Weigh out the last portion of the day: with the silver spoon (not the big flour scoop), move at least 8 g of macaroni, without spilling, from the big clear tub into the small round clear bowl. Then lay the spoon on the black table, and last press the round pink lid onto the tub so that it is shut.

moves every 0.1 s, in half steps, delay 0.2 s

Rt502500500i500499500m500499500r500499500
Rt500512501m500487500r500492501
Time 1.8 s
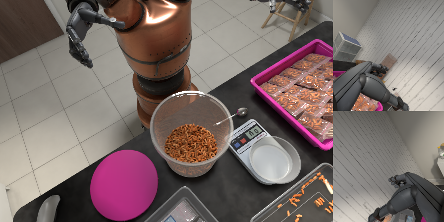C560 R464569330580508440440503420081t513490603i518589604m503590605r489590602e408534436 L582603389516504401401500484080t513510603i518411604m503411605r489410602e549542472

Rt499520502i500487503m500485501r499485503
Rt498526501i501485503m499488502r498485502
Rt500522499i501485502m499485498r499485501
Ri500485501m500485498r501485499
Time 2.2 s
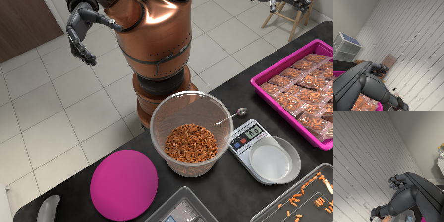C560 R464569330580509440440503420056t512508605i518578607m503576606r488577605e408534436 L582603389516504401401500484080t513510603i518411604m503411605r489410602e549542472

Rt501507499i499488500m501485497r501485498
Rt500502500i499490499m501486496r501488498
Rm501487495
Ri500496499m500487494
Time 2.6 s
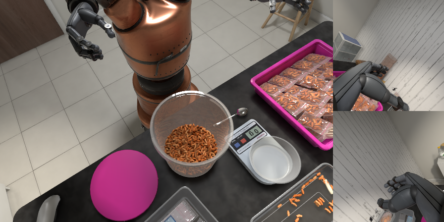C560 R464569330580509440440503420023t513522604i518561607m503555602r489557603e408534436 L582603389516504401401500484080t513510603i518411604m503411605r489410602e549542472

Ri500497499m500488493
Ri500497499m501489492
Rm501489491r500499500
Rm500490491
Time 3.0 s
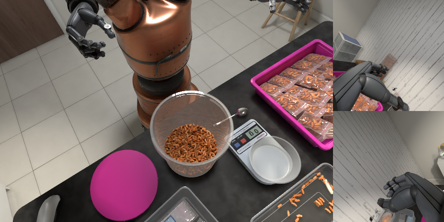C560 R464569330580509440440503420015t513522604i518557606m504541594r489556602e408534436 L582603389516504401401500484080t513510603i518411604m503411605r489410602e549542472

Rm499491491
R504506496504498500500m501494492
R513514489508496501500
R522524482514494503500
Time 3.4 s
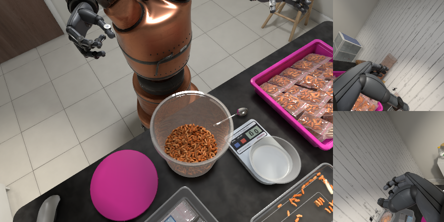C560 R464569330580509441440504420008t513522604i518556606m504530583r489555602e408534436 L582603389516504401401500484080t513510603i518411604m503411605r489410602e549542472

R529536475518492504500
R537546472524488504500
R545556471529486507500
R553564471531484509500
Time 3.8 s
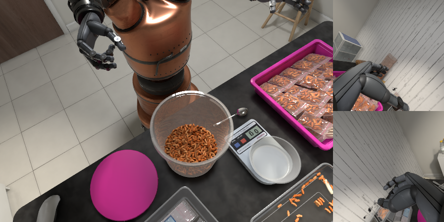C560 R470577325583519448445513417008t513522604i518556606m505529581r489555602e412534429 L582603389516504401401500484080t513510603i518411604m503411605r489410602e549542472

R561572474535482510500
R569582479539480512500
R574586486541478514500
R579588494541476516500
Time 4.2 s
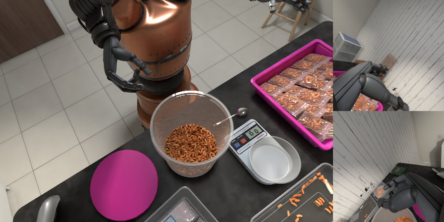C560 R483594320587537467455532417008t512522604i518556606m505529581r489555602e421536415 L582603389516504401401500484080t513510603i518411604m503411605r489410602e549542472

R586588503538474520500e585526439
R591586510534470524500e588534443
R595580516529468527500
R602574523521464526500
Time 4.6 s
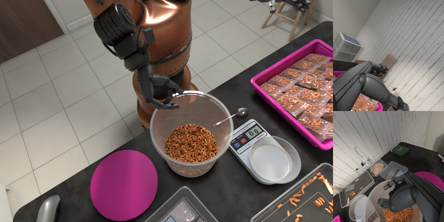C560 R505616321582556502467551421008t512522604i518556606m505529581r489555602e439541401 L582603389516504401401500484080t513510603i518411604m503411605r489410602e549542472

R608570529513458528500e602550464
R611568536507454527500e607554477
R614568542501454526500e604560487
R613568550497452524500e599566494
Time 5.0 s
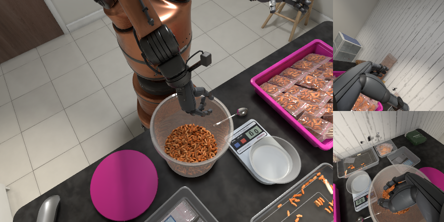C560 R528632328563571532481554418008t512522604i518556606m505529581r489555602e461552394 L582603389516504401401500484080t513510603i518411604m503411605r489410602e549542472

R607566557496452522500e596568502
R598566565496452522500e587568511
R589566570496454520500e579568516
R579564571496456518500e572566522
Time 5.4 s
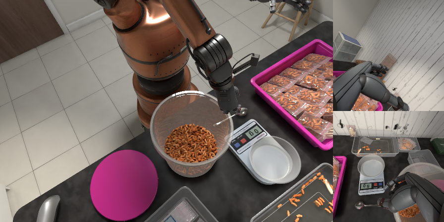C560 R550647341535580548504550414008t512522604i518556606m505529581r489555602e482567394 L582603389516504401401500484080t513510603i518411604m503411605r489410602e549542472

R567560569496460516500e562562523
R557556568498464516500e554562526
R547550565499468514500
R538544558497472512500
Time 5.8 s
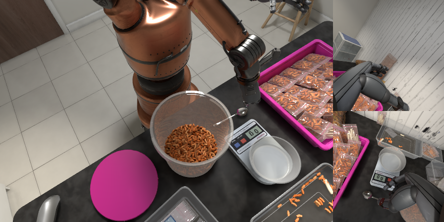C560 R562659354512584553521550416008t512522604i518556606m505529581r489555602e496581399 L582603389516504401401500484080t513510603i518411604m503411605r489410602e549542472

R529538549499476510500
R520530540499480508500
R513522530500486504500
R510512521500492502500
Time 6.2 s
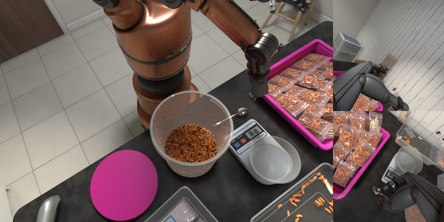C560 R569667365495585553532551420008t512522604i518556606m505529581r489555602e502590403 L582603389516504401401500484080t513510603i518411604m503411605r489410602e549542472

R505506511500496502500
hold
hold
hold
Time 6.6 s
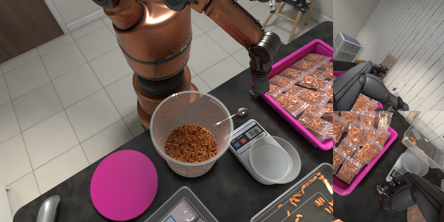C560 R570669368492585552534552422008t512522604i518556606m505529581r489555602e504592404 L582603389516504401401500484080t513510603i518411604m503411605r489410602e549542472

hold
R492512495
R485528490
R475550485
R470566479500498500500
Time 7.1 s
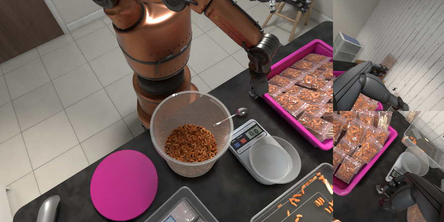C560 R568672367492585552534552422008t512522604i518556606m505529581r489555602e503593403 L582603389516504401401500484080t513510603i518411604m503411605r489410602e549542472

R466574476
R464576476
R466570478
R472560479500498498500
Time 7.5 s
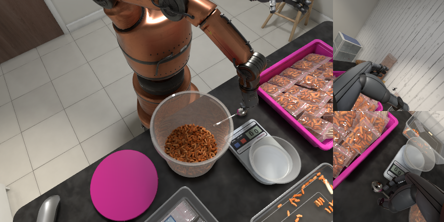C560 R560689361491585552535552422008t512522604i518556606m505529581r489555602e502600399 L582603389516504401401500484080t513510603i518411604m503411605r489410602e549542472

R479542486
R487526493
R494512497
hold
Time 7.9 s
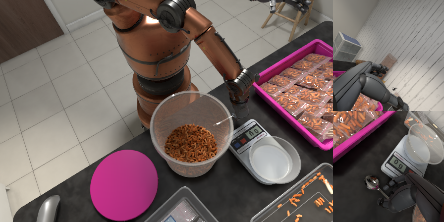C560 R557698359492585553536552422008t512522604i518556606m505529581r489555602e500606396 L582603389516504401401500484080t513510603i518411604m503411605r489410602e549542472

hold
R498518498498502500500
R496536496
R496540496500502502500
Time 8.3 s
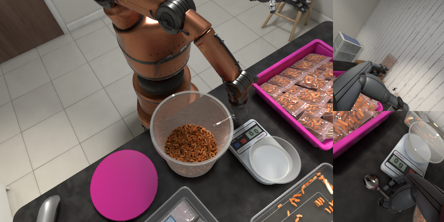C560 R557699359492585552536551422008t512522604i518556606m505529581r489555602e500607395 L582603389516504401401500484080t513510603i518411604m503411605r489410602e549542472

R500532496
R500524500
R500518502
R500516500
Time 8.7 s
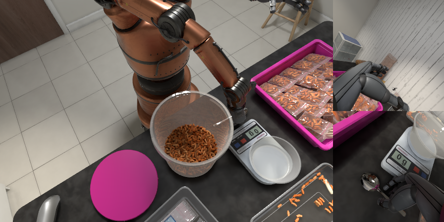C560 R556707358492585552535552422008t512522604i518556606m505529581r489555602e499616395 L582603389516504401401500484080t513510603i518411604m503411605r489410602e549542472

R498512500
R498506500
Ri500501500
R500502502i500503500
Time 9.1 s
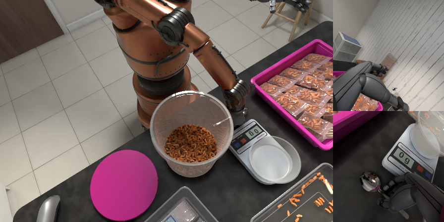C560 R556709358492585552535551421007t512522604i518555605m505529581r489555602e499618396 L582603389516504401401500484080t513510603i518411604m503411605r489410602e549542472

Ri500504500
Ri501505501
R498500504i501506501r500501499
R497500506
R497500508
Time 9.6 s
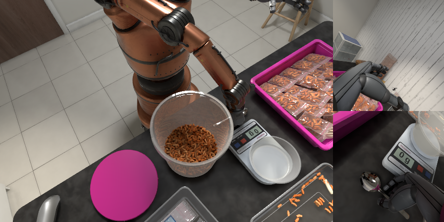C560 R556709358492585552535551421008t512522604i518557605m505529581r489555602e499618396 L582603389516504401401500484080t513510603i518411604m503411605r489410602e549542472

R497502510i500503501r500500501
Ri500500501
R497504506502500500500i499498501
Ri499498500
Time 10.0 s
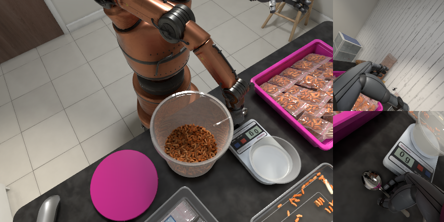C560 R556709359492585552535551421008t512522604i518557605m505529581r489555602e500616396 L582603389516504401401500484080t513510603i518411604m503411605r489410602e549542472

hold
Ri500502500r500500499
Ri500504500
Ri501504500
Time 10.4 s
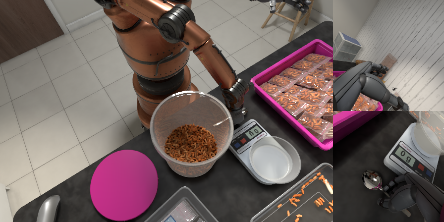C560 R556709360492585552535551422007t512522604i517555605m505529581r489554602e500616396 L582603389516504401401500484080t513510603i518411604m503411605r489410602e549542472

Rt499506501i502505501
Rt501515496i502506501
Rt502516495r500500501
Rt503517494i501506501
R500500500i500506501
